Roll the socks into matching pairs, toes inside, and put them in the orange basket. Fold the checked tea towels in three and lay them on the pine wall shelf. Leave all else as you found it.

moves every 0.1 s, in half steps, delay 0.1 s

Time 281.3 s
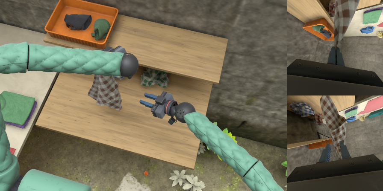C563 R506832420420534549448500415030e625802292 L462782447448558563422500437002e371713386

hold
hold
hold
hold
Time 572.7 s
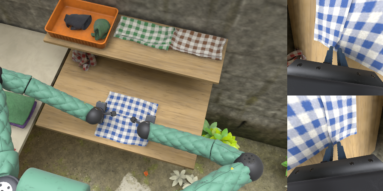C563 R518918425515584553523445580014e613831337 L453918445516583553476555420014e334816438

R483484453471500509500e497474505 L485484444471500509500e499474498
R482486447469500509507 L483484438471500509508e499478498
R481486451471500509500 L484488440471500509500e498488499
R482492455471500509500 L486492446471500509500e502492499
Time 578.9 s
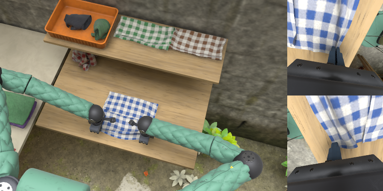C563 R510924404501600503528497596000e612829339 L447924419500600503472503404002e334817438

R499482504498500499500
R500488508498500501528
R504492511498500501500
R504494511498500501500
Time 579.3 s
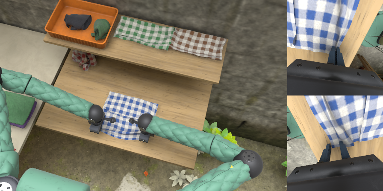C563 R511921405501600502528498596028e611827340 L447924419500600503472503404002e334817438

R500498508
R499502504
R499508502
R498510501
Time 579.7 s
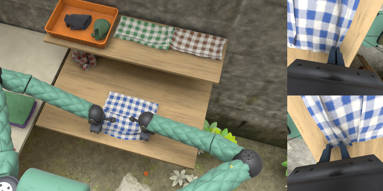C563 R511921407500600501528499596028e611827340 L447924419500600503472503404002e334817438

R498512499
R498508499
R498504499
hold
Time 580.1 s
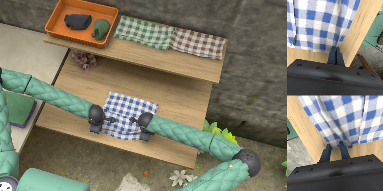C563 R511924407500600501528499596028e611829341 L447924419500600503472503404002e334817438

R499498498
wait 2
R498500499
R498502499
R499502498
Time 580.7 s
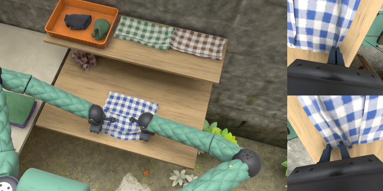C563 R511924407500600501528499596028e611829341 L447924419500600503472503404002e334817438

R499504498
hold
R499502498500500500495
R499502496
R498502494500500500490
R498502492
R496502493499500498495
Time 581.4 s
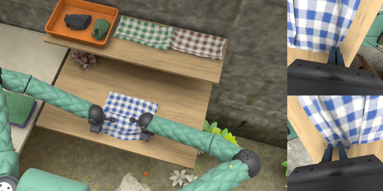C563 R511924407500600501528499596019e611829341 L447924419500600503472503404002e334817438

R495502491
R495502491500500500496
R497502490
R498504492500500500497
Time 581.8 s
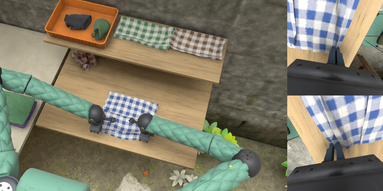C563 R510924406501600501528499596009e611829341 L447924419500600503472503404002e334817438

R498502492
R498502492
R498504492
R498502492
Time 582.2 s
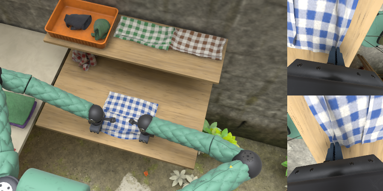C563 R510924405500600501528499596003e611830340 L447924419500600503472503404002e334817438

R498502492
hold
hold
hold
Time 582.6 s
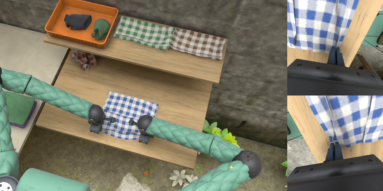C563 R510924404500600501528499596003e611830340 L447924419500600503472503404002e334817438

Le498518501
Le489546497
Re496504507 Le479562494
Le477566492
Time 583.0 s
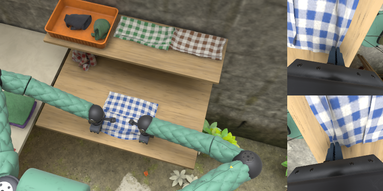C563 R510924404500600501528499596003e611830340 L447924419500600503472503404002e333820438

Le481566491
Le483564491
Le482566489
Le481568487
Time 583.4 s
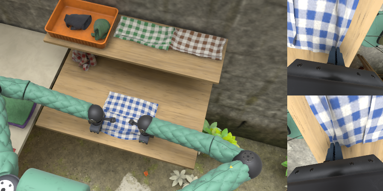C563 R510924404500600501528499596003e611829340 L447924419500600503472503404002e328832436

Le488564487
Le490562486
hold
hold
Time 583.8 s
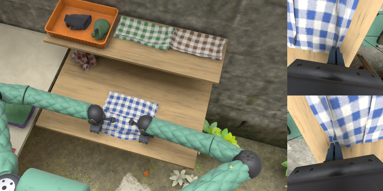C563 R510924404500600501528499596003e611829340 L447924419500600503472503404002e324844433

hold
hold
Re499528498
Re500550492
Re499556490
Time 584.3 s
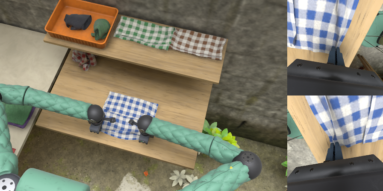C563 R510924404500600501528499596003e611831339 L447924419500600503472503404002e324846433

Re500556487
Re498556488
Re496556489
Re495556489
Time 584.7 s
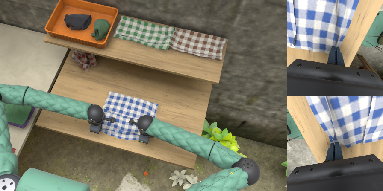C563 R510924404500600501528499596003e612841336 L447924419500600503472503404002e324846433

R498504499500500500495e495554489
Re496540493
hold
hold
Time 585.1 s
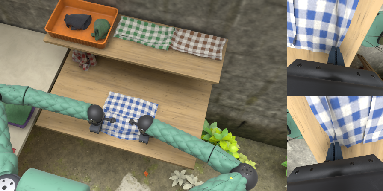C563 R510924404500600501528499596002e612850333 L447924419500600503472503404002e324846433

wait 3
R499502498
L498500499502500499500
R499500498 L498498501
R500496500 L499494502
R501488504 L500486506498500501500
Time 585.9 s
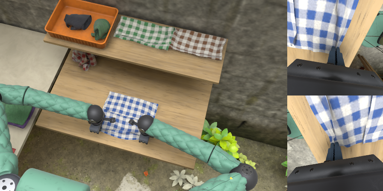C563 R510924404500600501528499596001e612851332 L447924419501600503472503404002e324846433

R501478510496500501500 L503474510494500500500
R503462518492500502500 L505460522490500503500
R506454525490498503500 L507454531489500504500
R508454533489500504500 L510452539487500504500
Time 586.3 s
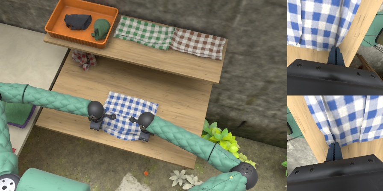C563 R511920406499600498528502596001e612849334 L448920422500600500472500404002e324843433

R509460537488500502500 L511458543487500504500
R510466541486500502500 L512462546487500504500
R512470545485500505500 L513466550485500505500
R513474548485500505500 L514472554485500505500
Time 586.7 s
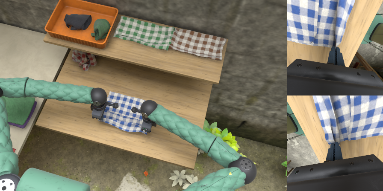C563 R513912414497599489528511595001e610846339 L450911431497599490472489405002e327839435

R515482548487500504500 L515480556487500504500e538494514
R513494550487500504500 L515492556487500504500e540502513
R514504552485500505500 L516504558485500505500e544508514
R513512550485500505500 L515516556485500505500
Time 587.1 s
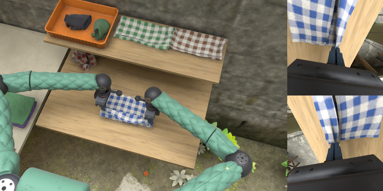C563 R516909425494597478527523593001e606844346 L453907444494598479473478406002e333837437

R513516550485500505500e465512548 L516520558485500505500
R512516546485500505500e463510549 L516520552485500505500
R513516542486500502500 L513518548487500504500
R509516537488500502500 L511518543490500503500
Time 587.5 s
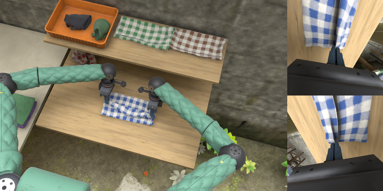C563 R519912436490594466526535590001e600846354 L457911456490594467474466410002e341840440

R509516535492500502500 L510516539492500502500
R507514531494500502500 L509516535494500502500
R509514529494500502500 L508516533494500502500
R506514527492500502500 L507516531492500502500
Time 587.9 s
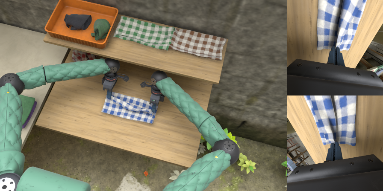C563 R521916444489591460525542587001e595848359 L459915465488591461475459412002e349843441

R507512523494500502500 L506514525492500502500
R503508516496500501500 L505512517
R503506510496500501500 L503508510498500501500
L499502504498500501500
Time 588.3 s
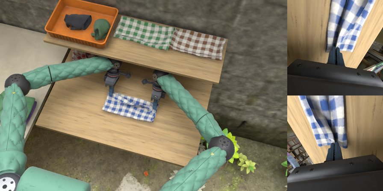C563 R522919449487589456525546585001e591850363 L461919470487589456475454415002e354846441

hold
hold
hold
hold
R498496499500500500510 L499498498500500500510
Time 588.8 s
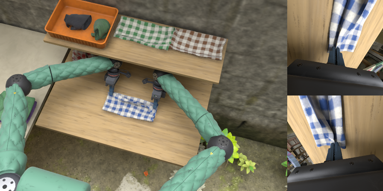C563 R523920450487588455524547585001e591851364 L461920471487589456475454415002e355846442

R498496499499500498508 L501496498500500500507
R498496501
R498494501502500499494 L502496499
R499494502502500499494 L501496502e520502502
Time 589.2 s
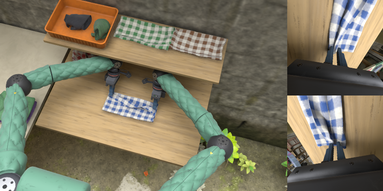C563 R523920450487588454525547585011e590851365 L461920471487589455475454415008e355846442

R502496506504500499494e488500514 L501496504501500498500e518498503
R504498511504500499505e486498517 L501496510503500497500e520502502
R505496515506500498500 L502496514506500498500
R503496518506500498500 L505496517506500498505
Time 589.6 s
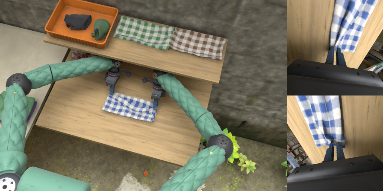C563 R523919451488589456525545586011e590849365 L462919472488589456475455415008e356845442

R505496522506500498500 L506496519506500498500
R505496522506500498500 L506498519506500498500
R504498520506500498500 L503498518506500498497
R505496517506500498500 L503496516506500498500
